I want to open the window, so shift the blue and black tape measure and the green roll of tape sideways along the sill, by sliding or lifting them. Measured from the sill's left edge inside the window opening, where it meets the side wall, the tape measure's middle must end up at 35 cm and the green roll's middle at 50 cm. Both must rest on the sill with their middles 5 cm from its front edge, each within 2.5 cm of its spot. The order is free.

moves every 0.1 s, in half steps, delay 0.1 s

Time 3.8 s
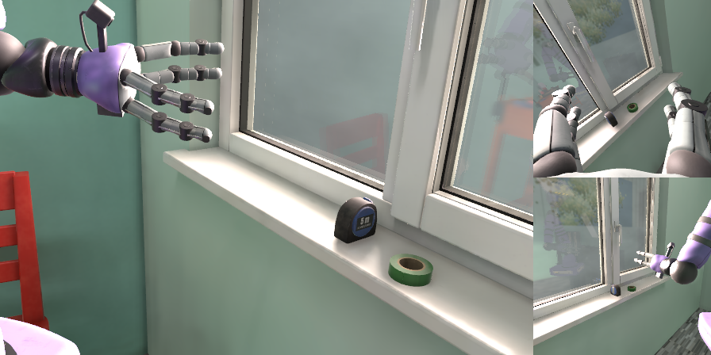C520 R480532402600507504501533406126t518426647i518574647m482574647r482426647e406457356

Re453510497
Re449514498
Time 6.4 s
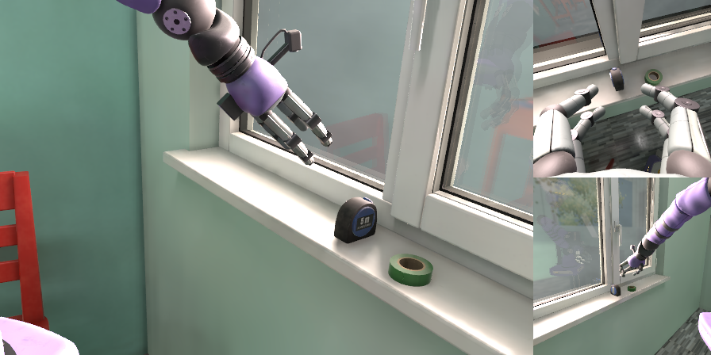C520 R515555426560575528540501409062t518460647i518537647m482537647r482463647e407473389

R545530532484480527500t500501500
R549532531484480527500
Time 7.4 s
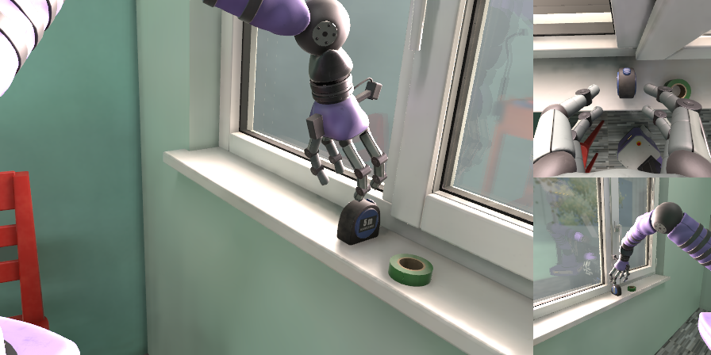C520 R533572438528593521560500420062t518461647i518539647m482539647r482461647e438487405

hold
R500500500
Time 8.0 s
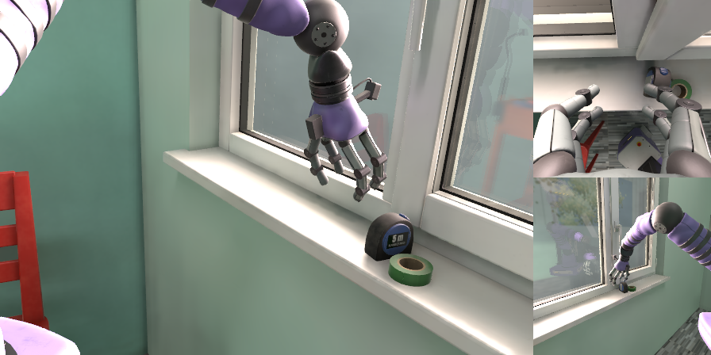C520 R533572437529593521560500420062t518461647i518539647m482539647r482461647e438488406

R537504462500526500500e514520512
R538504460500530500500
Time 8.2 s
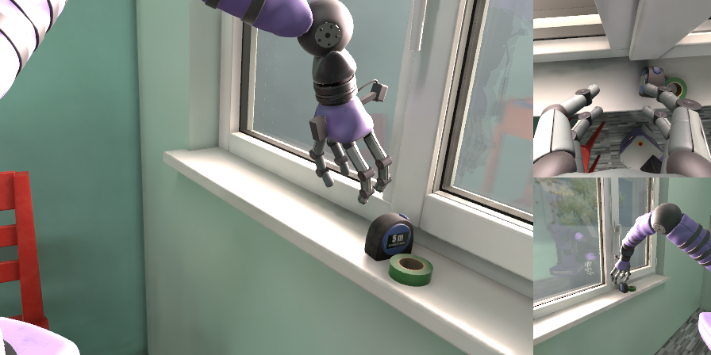C520 R536572434530593519553500415062t518461647i518539647m482539647r482461647e440490407

R533502467500524500500
R523500476500516500500
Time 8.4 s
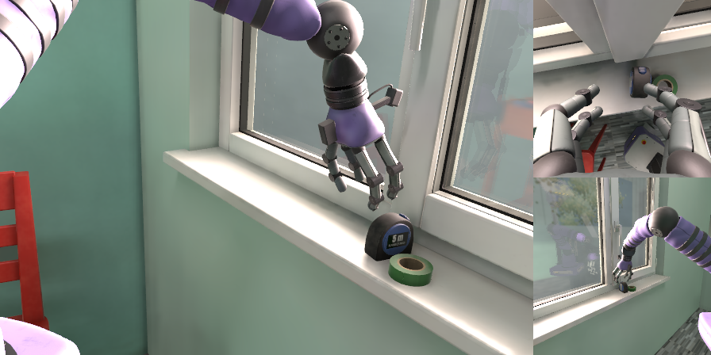C520 R541573429532593515543500410062t518461647i518539647m482539647r482461647e442492408

R510500486
hold
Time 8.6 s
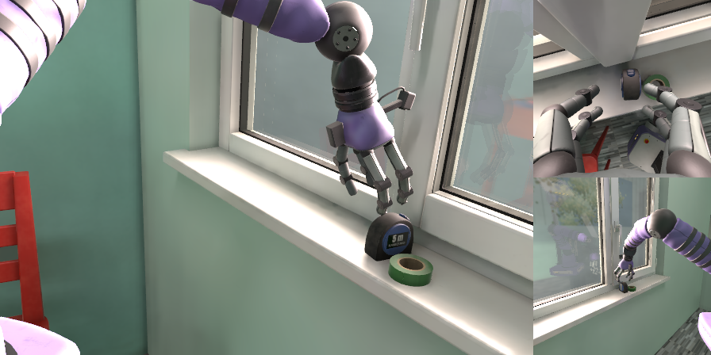C520 R543573427533593514539500408062t518461647i518539647m482539647r482461647e443492408

hold
hold
R500500500
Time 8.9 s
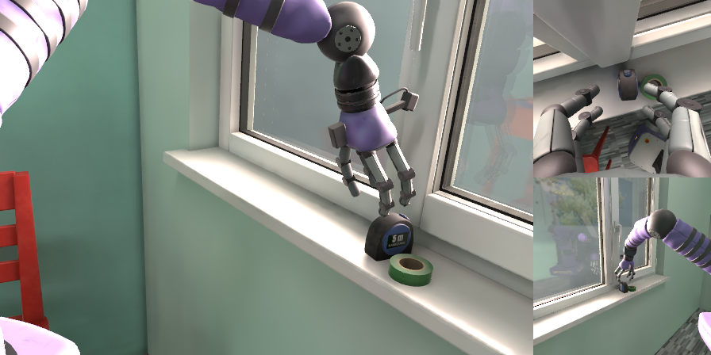C520 R543573427533593514539500408062t518461647i518539647m482539647r482461647e443492408

R504508499t500505500i500495500m500495500r500505500
R508524501
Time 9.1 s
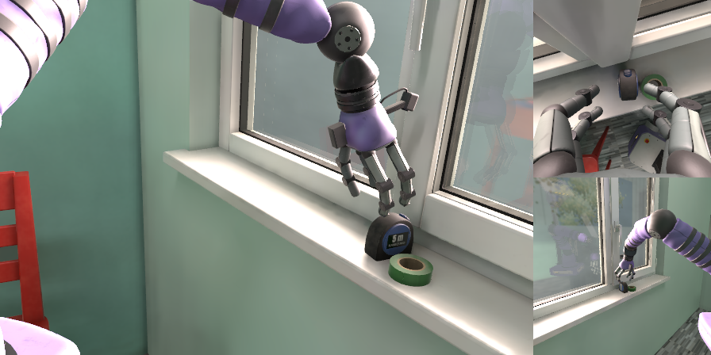C520 R543573427533593514539500408061t518462647i518538647m482538647r482462647e443492408

R514540502500502500500t500505500i500495500m500495500r500505500
R520552501t500505500i500495500m500495500r500505500
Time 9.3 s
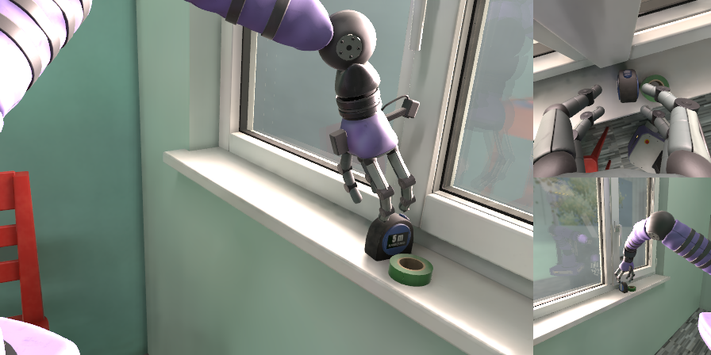C520 R544578427533594514538500408053t518465647i518535647m482535647r482465647e445495409

R521556503t500505500i500495500m500495500r500505500
R519548505t500505500i500495500m500495500r500505500
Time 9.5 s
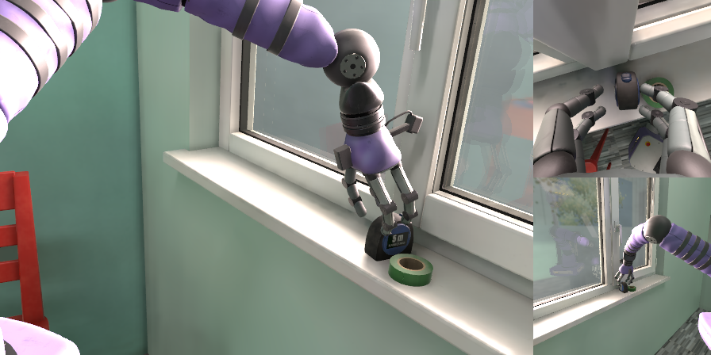C520 R547584427533594513538500407048t518468647i518532647m482532647r482468647e448498410

R513538504t500505500i500495500m500495500r500505500
R509526503t500505500i500495500m500494500r500505500
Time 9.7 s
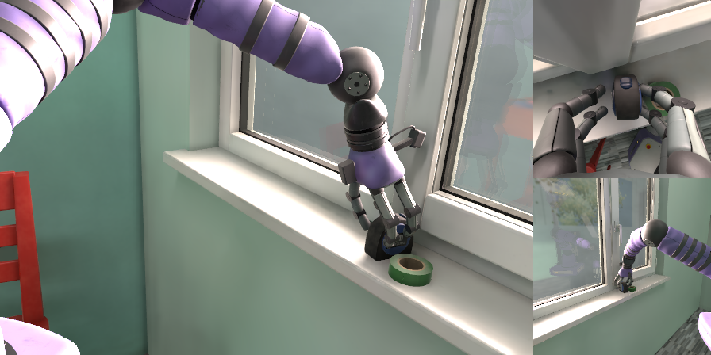C520 R549589428533594513538500407041t518472647i518529647m482529647r482471647e451501411

R504514501t500505500i500494500m500494500r500506500
Rt500505500i500494500m500494500r500506500
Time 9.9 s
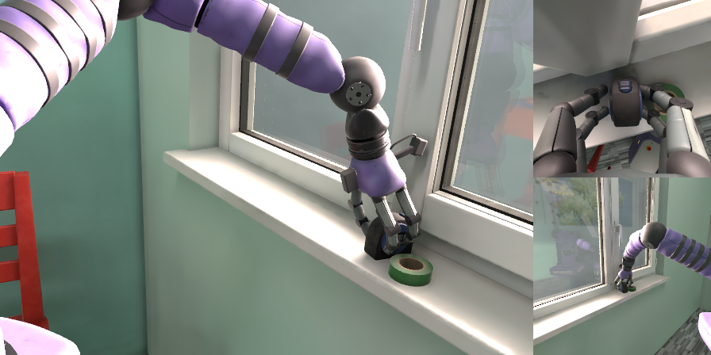C520 R549590428533593513538500407035t518475647i518526647m482526647r482475647e451502411

R500500500t500505500i500494500m500501500r500506500
R500500500t500505500i500494500m500502500r500506500
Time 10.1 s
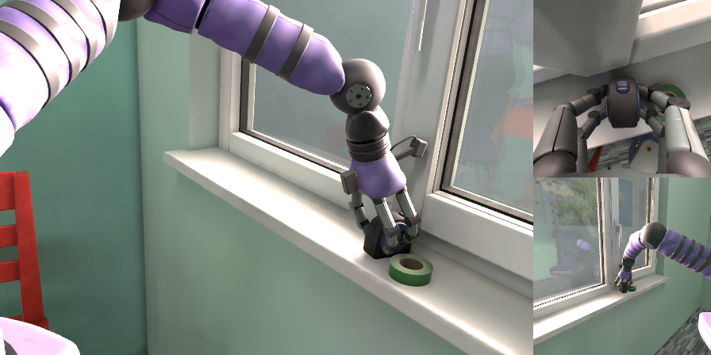C520 R549590428533593514538500408030t518477647i518524647m482525647r482477647e451502411

Rt500501500i500499500r500506500
Rt500503499i500494499m500494499r500504499
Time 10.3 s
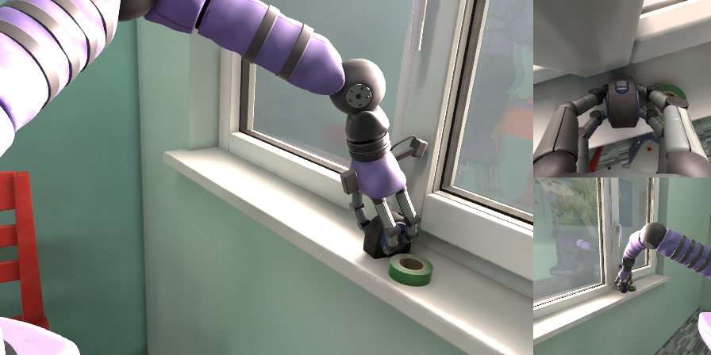C520 R549590428533593514538500408029t518478647i518523648m482527647r482479647e452502411

Rt500510496i500484494m500484495r500513495
Rt500516494i500475490m500475492r500520491
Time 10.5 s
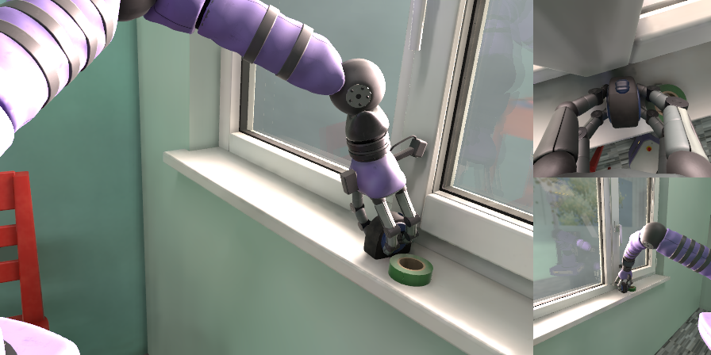C520 R549591428533593514538500408028t518479647i518523647m482524647r482480647e452502411

Rt500518493i500472488m500475490r500524489
R498490500i500473489m500476491
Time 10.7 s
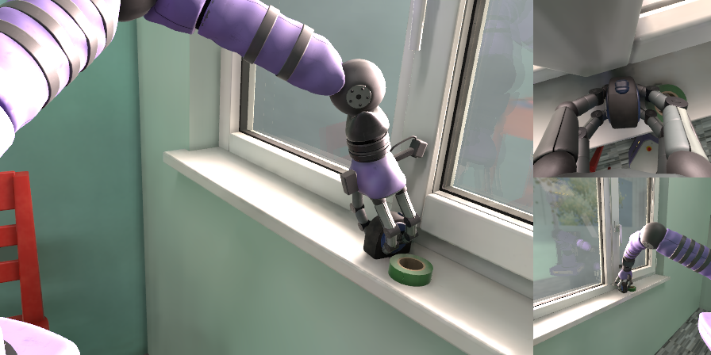C520 R549591428533594514538500407026t518480646i518522647m482523646r482481646e452502411

R498476498
R494458499i500474489
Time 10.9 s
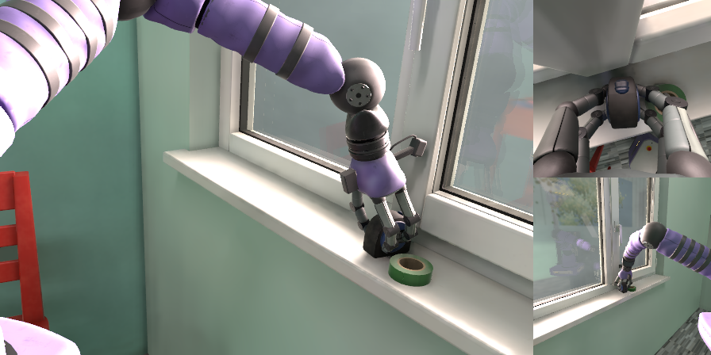C520 R549589428533594514538500408026t518480646i518522647m482523646r482481646e451501411

R488444500r500523490e475480496
R483450505e471484498
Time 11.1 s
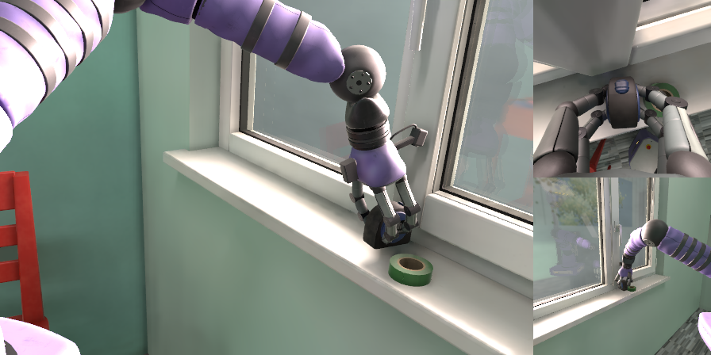C520 R547581428533593514538500407026t518480646i518522647m482523646r482481646e448498410

R481468509e476488500
R485484508e484492500
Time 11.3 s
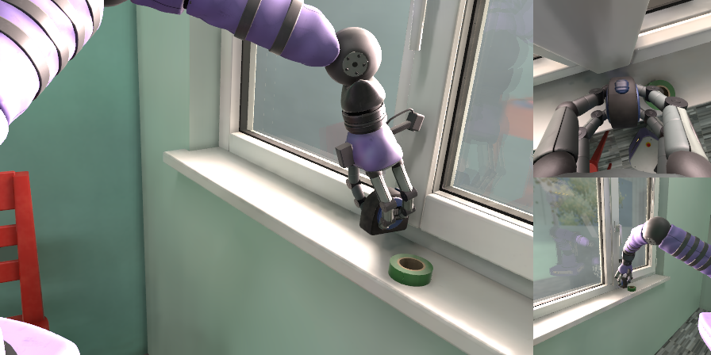C520 R545579429533593514538500408026t518480646i518522647m482523646r482481646e446497410

Re494496499
hold
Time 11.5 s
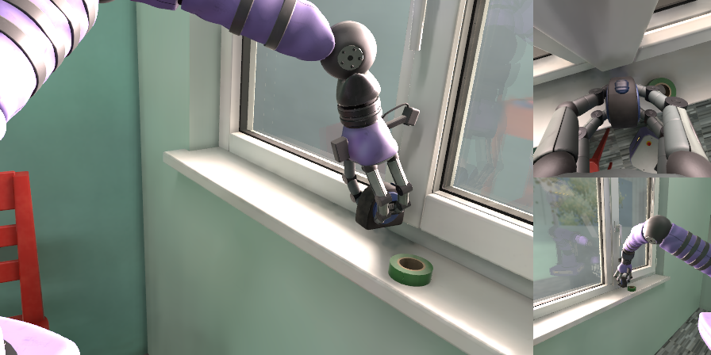C520 R545579430533593514538500407026t518480646i518522647m482523646r482481646e445496410

hold
hold
R490498512
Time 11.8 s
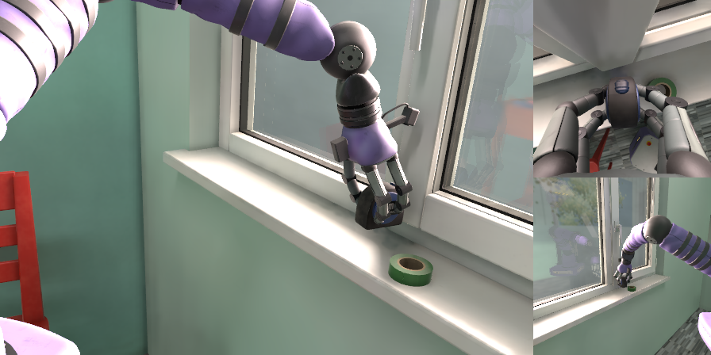C520 R545579430533593514538500407026t518480646i518522647m482523646r482481646e445496410

R476498528
R461498546500498498500
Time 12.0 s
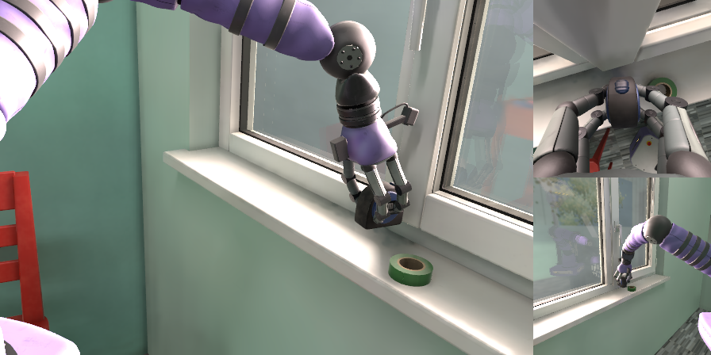C520 R543579432533594514538500408026t518480646i518522647m482523646r482481646e443497411

R452498558
R444498569500496500500
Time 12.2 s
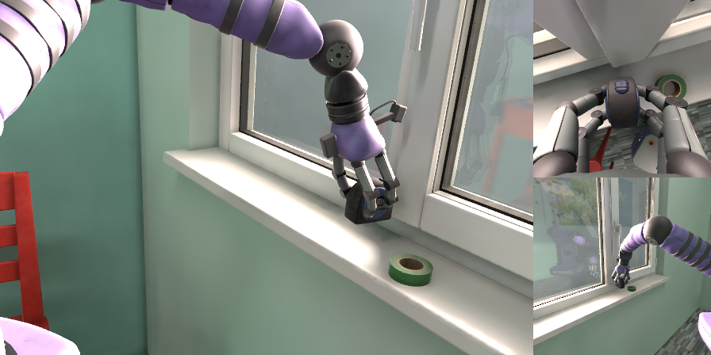C520 R538579437533593514539500408026t518480646i518522647m482523646r482481646e438498412

R439498576500494500500
R435498577500494500500
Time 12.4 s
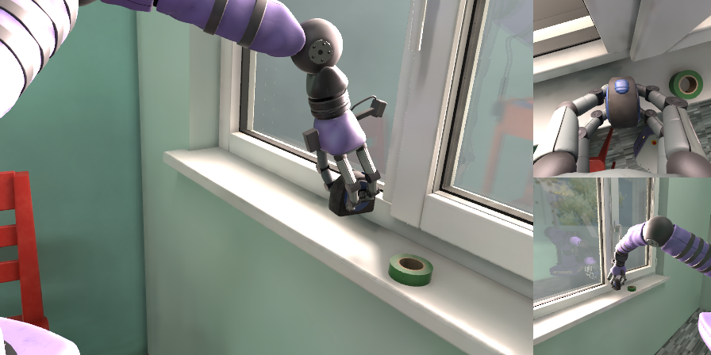C520 R530579447533593515541500409026t518480646i518522647m482523646r482481646e433499414

R435498577500496500500
R437498576500496500500
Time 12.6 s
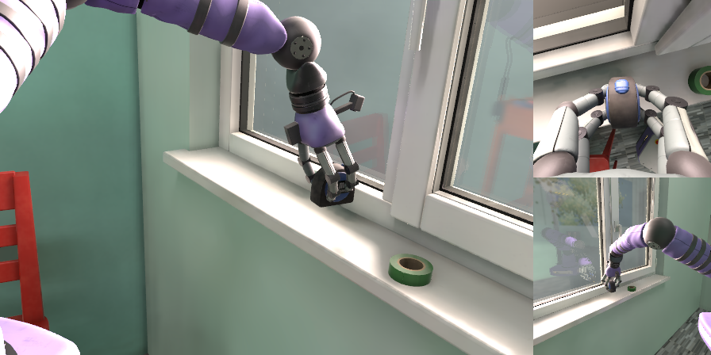C520 R525579454533593515542500409026t518480646i518522647m482523646r482481646e428501415

R437498576500494502500
R437498576500494502500
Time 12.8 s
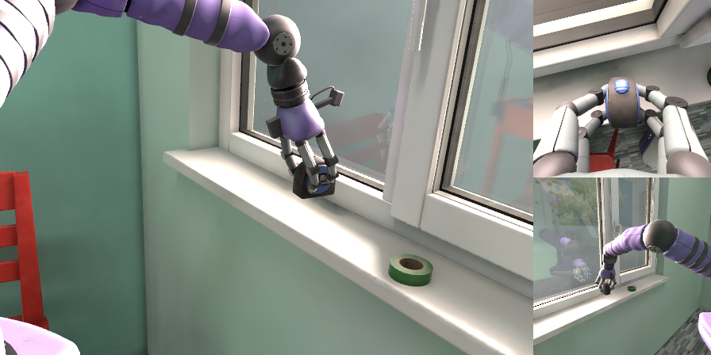C520 R516579465532593515544500410026t518480646i518522647m482523646r482481646e424503416

R439500576502496500500
R443512567502496500500
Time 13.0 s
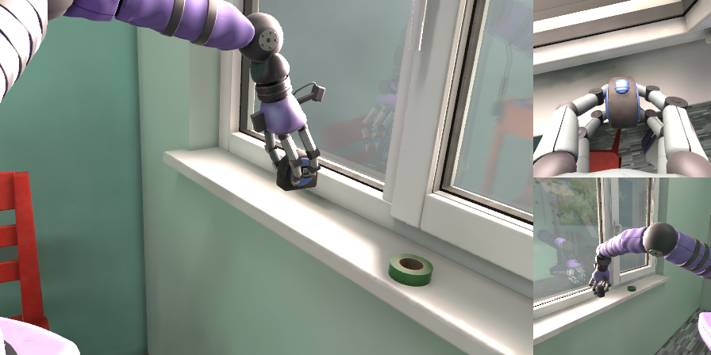C520 R511579471532593516546500411026t518480646i518522647m482523646r482481646e421506417

R452528556
R471540535e486540516
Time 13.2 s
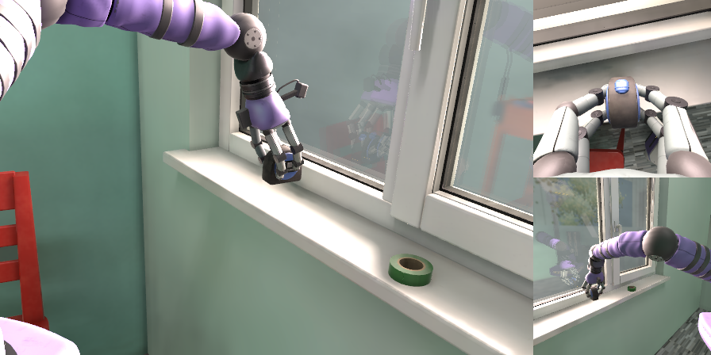C520 R504582479531593517547500412026t518480646i518522647m482523646r482481646e419509419

R486544516e492534513
R497536505e499520508
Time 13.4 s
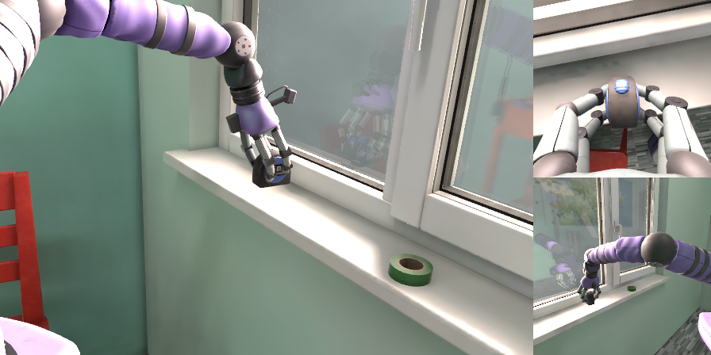C520 R502586481531593517547500412026t518480646i518522647m482523646r482481646e418514420

R500522500500500500500e501510504
R500508498e500504502
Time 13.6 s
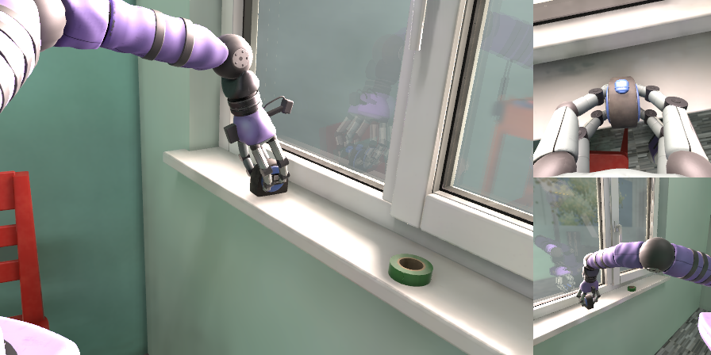C520 R502590482531593517547500412026t518480646i518522647m482523646r482481646e418515421

R500502498
hold
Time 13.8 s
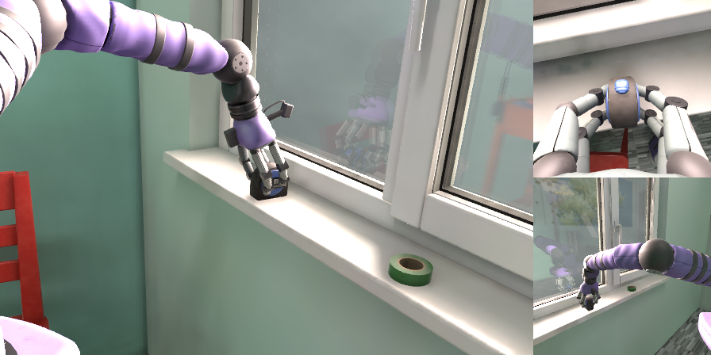C520 R502591482532593517547500412026t518480646i518522647m482523646r482481646e418515421

hold
Rt500513495i500480492m500482494r500518493
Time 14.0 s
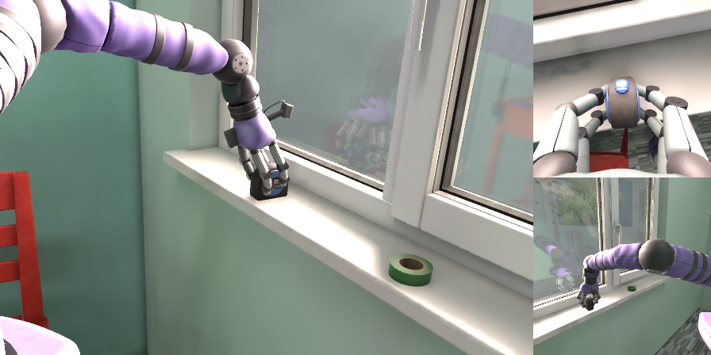C520 R502591482531593517547500412029t518478647i518523647m482525647r482479647e418515421

R500498500t500504499i500493498m500494499r500506498
Rt500499500i500501500m500501500r500499500
Rt500499500i500501500m500501500r500499500
Rt500498500i500502500m500502500r500499500
Rt500498500i500502500m500502500r500498500
Rt500494500i500505500m500505500r500493500
Rt500489500i500510500m500511500r500487500
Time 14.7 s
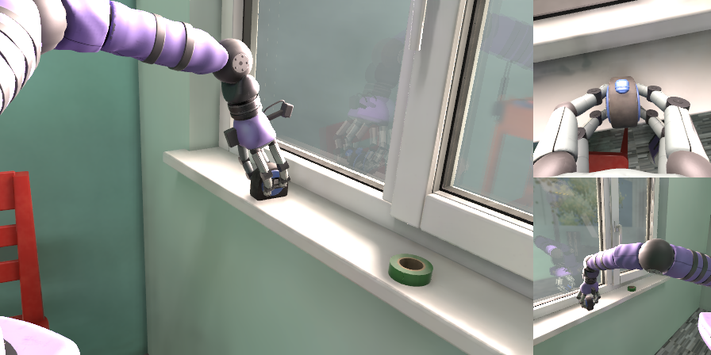C520 R502591482532593517547500412033t518476647i518525647m482526647r482478647e418515421

Rt500486500i500513500m500514500r500484500
Rm500510500
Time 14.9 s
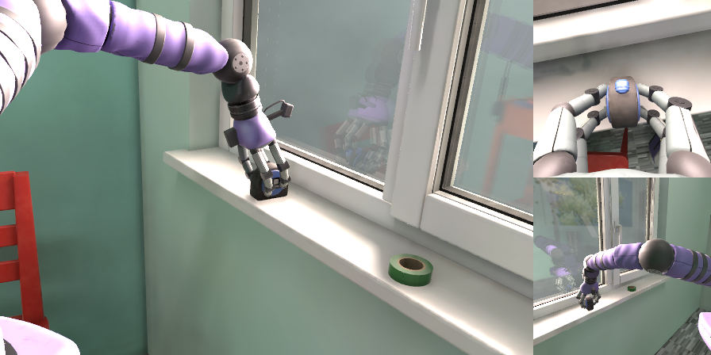C520 R502590482532593517547500412045t518469647i518530647m482532647r482471647e418515421

R495488497t500494500m500505500
R491470493
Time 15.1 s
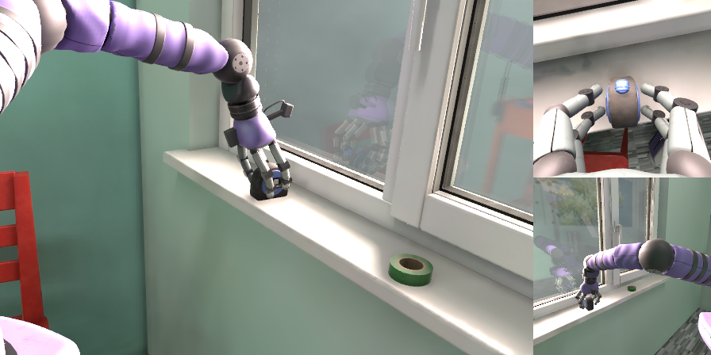C520 R501590482532593517547500412059t518462647i518538647m482539647r482462647e418514421

R486446486
R486428474
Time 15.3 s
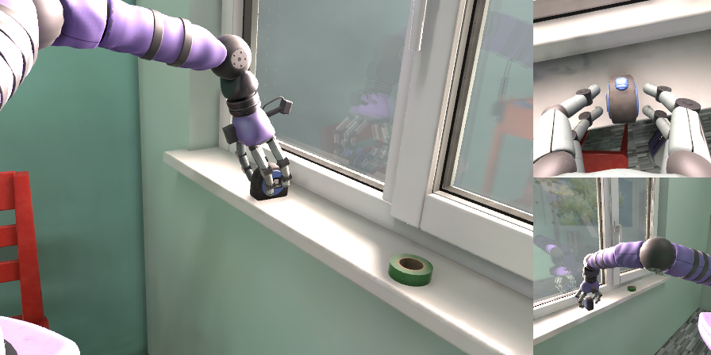C520 R500586481532593517547500412061t518461647i518538647m482539647r482461647e416511419

R499428452
R518440431500498500500
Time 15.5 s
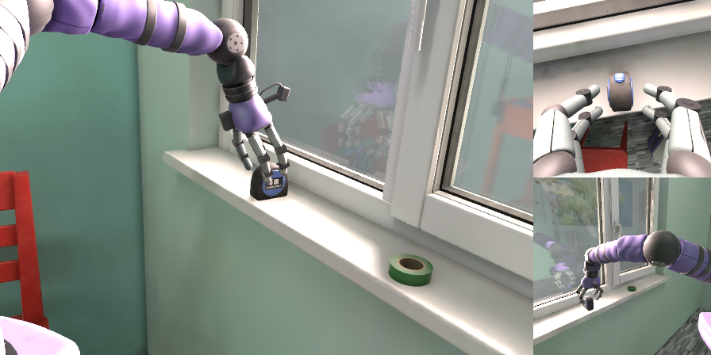C520 R499578477532593517547500412061t518461647i518538647m482539647r482461647e413504416

R538464415498496502500
R551486411
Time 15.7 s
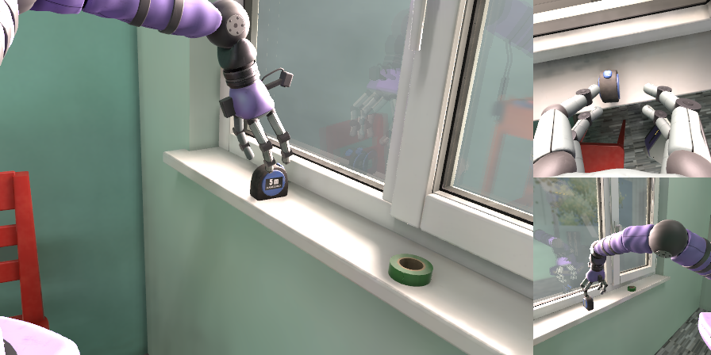C520 R502572469531593517548500412061t518461647i518538647m482539647r482461647e414498413

R557498410498498502500
R559500410498496500500
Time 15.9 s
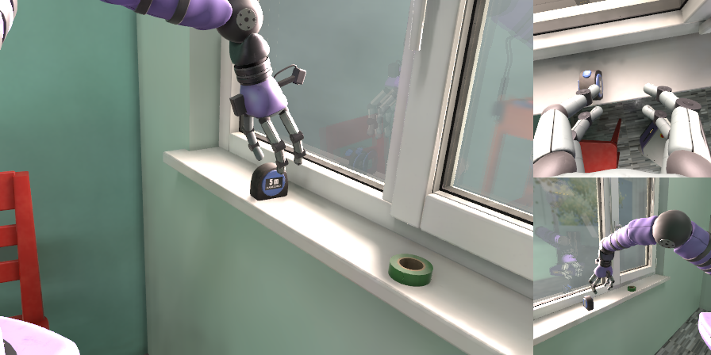C520 R508572459530594517549500413061t518461647i518538647m482539647r482461647e418493411

R559502410498496500500
R557502410498496502500e546476483
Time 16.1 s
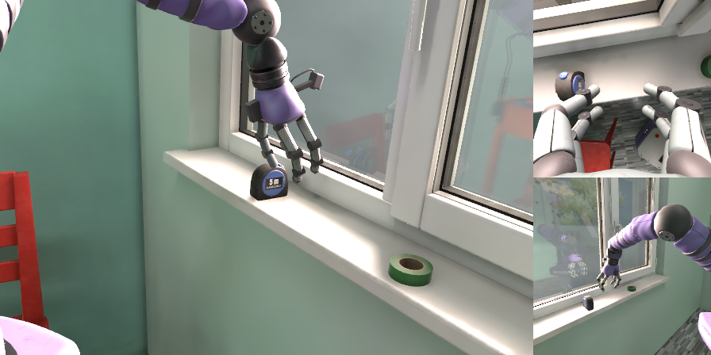C520 R515572449530594517550500414061t518461647i518538647m482539647r482461647e423490408

R558502412498496502500
R559502412498496502500
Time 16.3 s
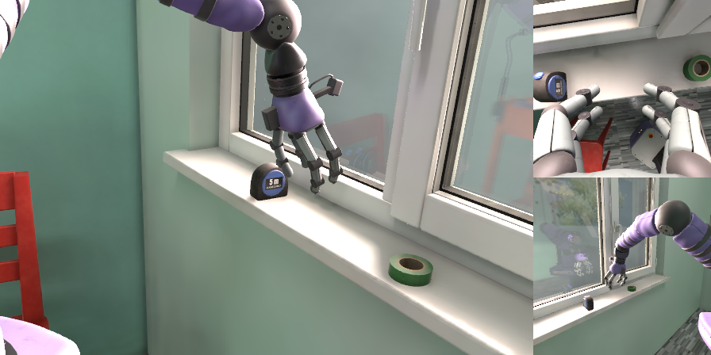C520 R521572439528594517552500414061t518461647i518538647m482539647r482461647e428487406

R559500410498496502500
R557502410498496502500
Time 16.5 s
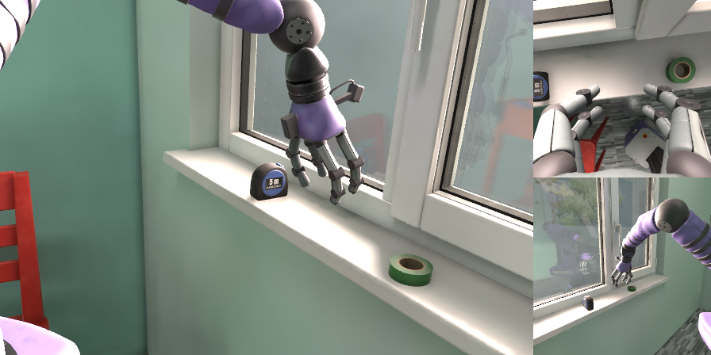C520 R528572429527595517553500415061t518461647i518538647m482539647r482461647e435485403

R557502410
R559502412498498500500
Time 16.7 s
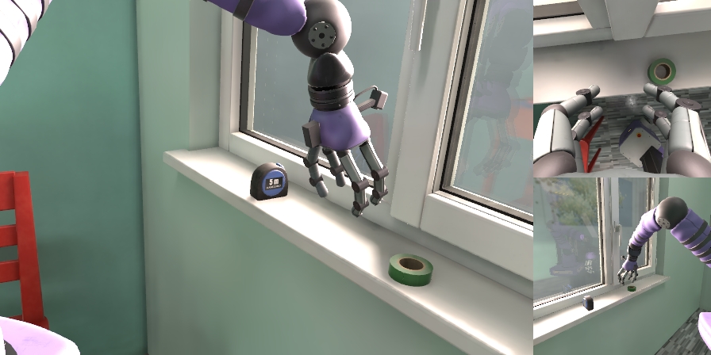C520 R534573419526595517554500416061t518461647i518538647m482539647r482461647e442483401

R558506416498496500500
R555514423e564506482
